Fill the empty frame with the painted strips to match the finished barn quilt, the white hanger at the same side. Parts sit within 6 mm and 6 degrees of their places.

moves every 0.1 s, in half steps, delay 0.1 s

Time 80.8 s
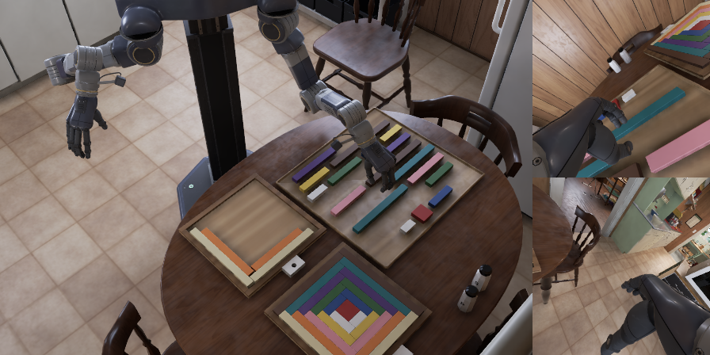C550 R361793536500600500472500404096t515488623i521606624m504606625r487607622l472604602e322784608 L575841529508599492432511573032t515476624i524430625m507430625r490460566l479461559e528830617

L594498557506500506500
L591498558505500503500
L590500557505500503500e539478514
L584502551504500505500
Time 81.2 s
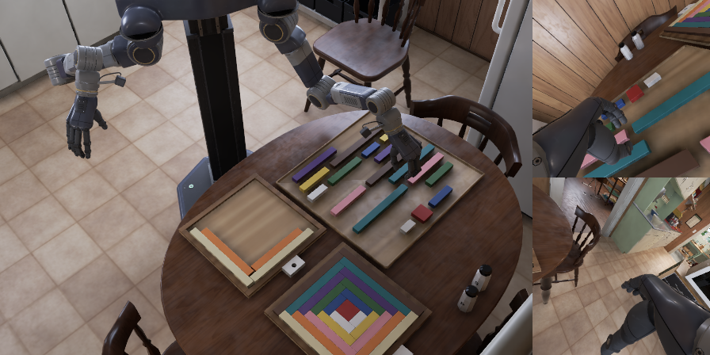C550 R361793536500600500472500404096t515488623i521606624m504606625r487607622l472604602e322784608 L595841542504600496432506573032t515476624i524430625m507430625r490460566l479461559e536826620

L576502545505500503500
L561506538503498502500
L547508531503498502500
L528512519
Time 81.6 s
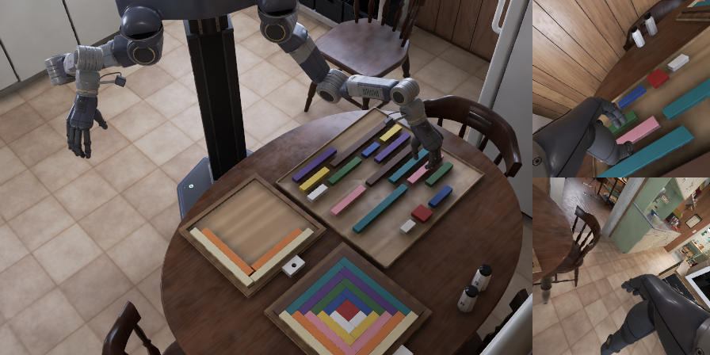C550 R361793536500600500472500404096t515488623i521606624m504606625r487607622l472604602e322784608 L610843551500600499431501573032t515476624i524430625m507430625r490460566l479461559e542822621

L512512510
L504506505
hold
hold
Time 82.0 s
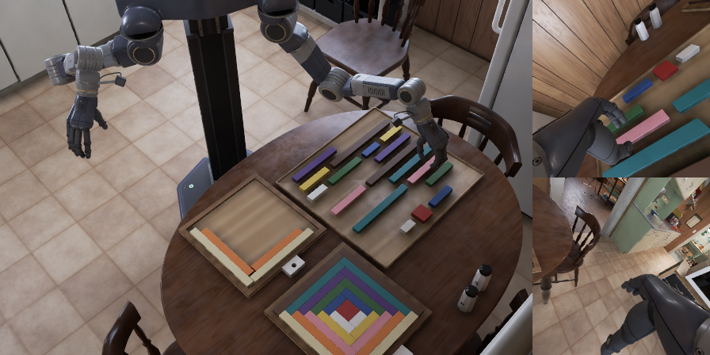C550 R361793536500600500472500404096t515488623i521606624m504606625r487607622l472604602e322784608 L613844553500600500431500573032t515476624i524430625m507430625r490460566l479461559e543821621

hold
hold
L497500501
L496500499
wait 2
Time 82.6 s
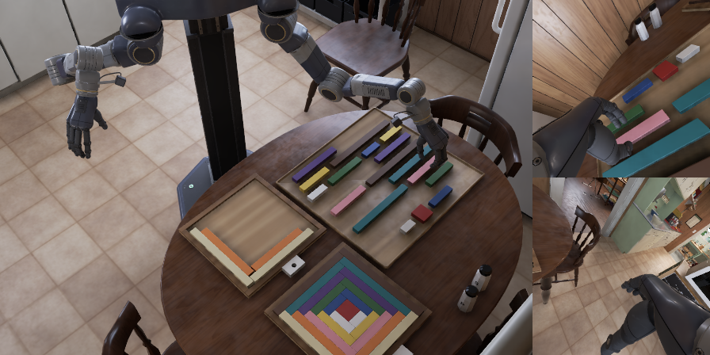C550 R361793536500600500472500404096t515488623i521606624m504606625r487607622l472604602e322784608 L612844553500600500431500573032t515476624i524430625m507430625r490460566l479461559e542822621

hold
L499514502
L500528500500502500500
L500532500
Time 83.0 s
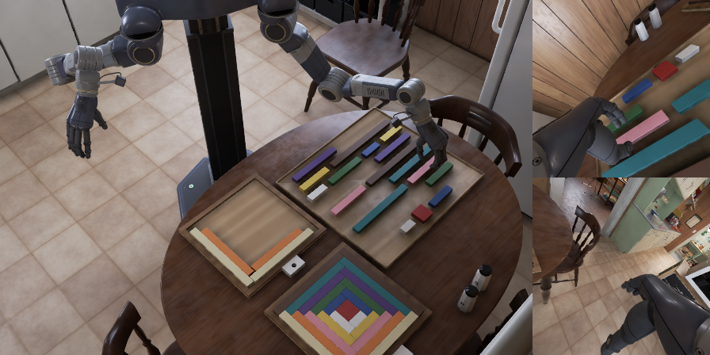C550 R361793536500600500472500404096t515488623i521606624m504606625r487607622l472604602e322784608 L612847553500600500431500573032t515476624i524430625m507430625r490460566l479461559e541822621

L500524500t500496500i500503500m500504500
L499516502i500504500m500505500
L501510503t500496500i500504500m500505500
Lt500497500i500504500m500505500
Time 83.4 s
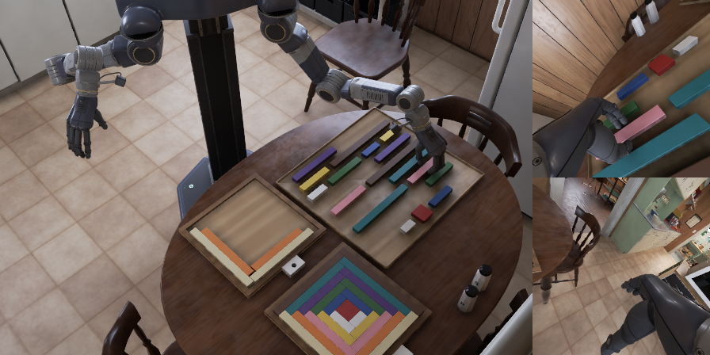C550 R361793536500600500472500404096t515488623i521606624m504606625r487607622l472604602e322784608 L612852552500600500432500573025t515473624i524433625m507434625r490460566l479461559e540823621

Lt500497500i500504500m500504500
Lt500501500i500502500m500501500
Lt500493498i499502499m500503498
L499498502t501485496i499505498m499506497r500500497l500500498
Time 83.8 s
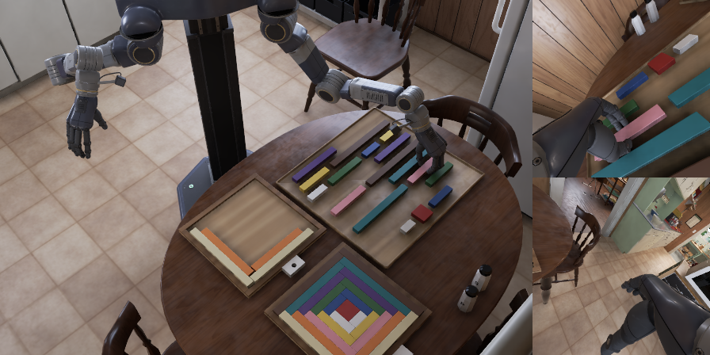C550 R361793536500600500472500404096t515488623i521606624m504606625r487607622l472604602e322784608 L612852553500600500432500573021t515472624i524436625m507436625r490460566l479461559e540823621

L499488502t502480494i499507498m499509496l501500497
L497476501r500500497
L486458496499504502500t501482494i499509497m500510496r500500497l501499497
L469448489497510501500
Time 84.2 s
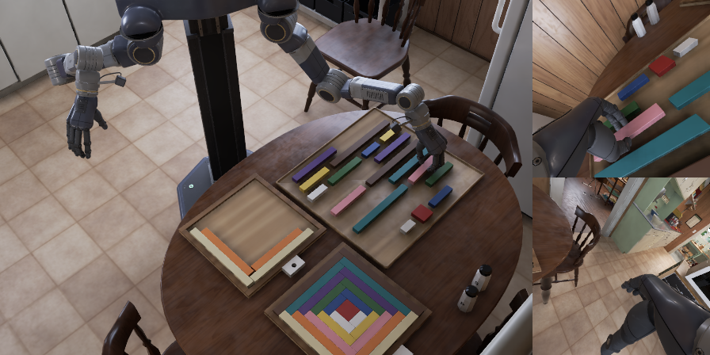C550 R361793536500600500472500404096t515488623i521606624m504606625r487607622l472604602e322784608 L611847552500600500433500574019t516470624i524436625m506437625r490460562l479461556e541823621

L440456475496518499500r500500497l500500498e493506503
L413474464493524500500i499508498r500500497l500500498e480516506
L402488460492528502500
L399496457492530502500
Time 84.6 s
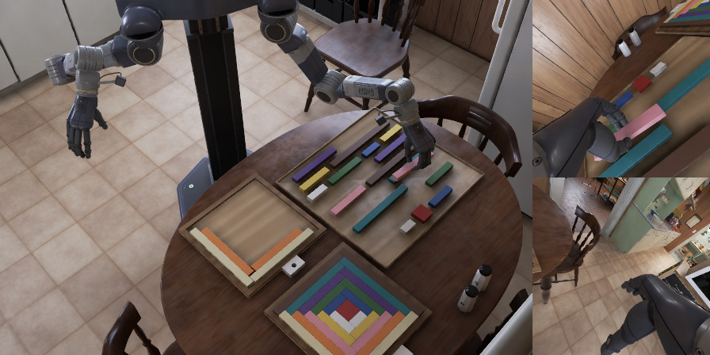C550 R361793536500600500472500404096t515488623i521606624m504606625r487607622l472604602e322784608 L595841545499600495446504584019t516470624i524436625m507437625r490460559l479460553e537826622

L399500457493530500500r500499498l500499498
L399500457493530500500
L399498457492530502500
L400498458492530502500r499499499l500499499
